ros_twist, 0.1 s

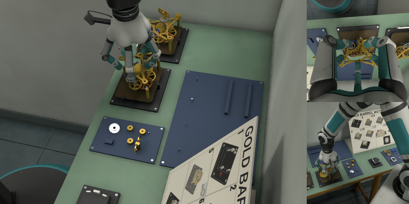R 522 16 95, 1 0 -100, 100 0 1, 65, tips 0 -38 144, 35 -11 144, 30 36 146, -22 30 144, -45 -17 146. Base. Camera 421 -609 711, 14 61 -78, 95 -30 -6

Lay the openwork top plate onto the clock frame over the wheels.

twist: {linear: {x: 0.000, y: 0.000, z: -0.006}, angular: {x: 0.00, y: 0.00, z: 0.00}}
gripper: {position: 0.051}
thumb: {thumb_x: 0.000, thumb_y: 0.000, thumb_z: 0.000}
index: {index_x: 0.000, index_y: 0.000, index_z: 0.000}
middle: {middle_x: 0.000, middle_y: 0.000, middle_z: 0.000}
ring: {ring_x: 0.000, ring_y: 0.000, ring_z: 0.000}
little: {little_x: 0.000, little_y: 0.000, little_z: 0.000}
cmd_vel: {linear: {x: 0.000, y: 0.000}, angular: {z: 0.00}}
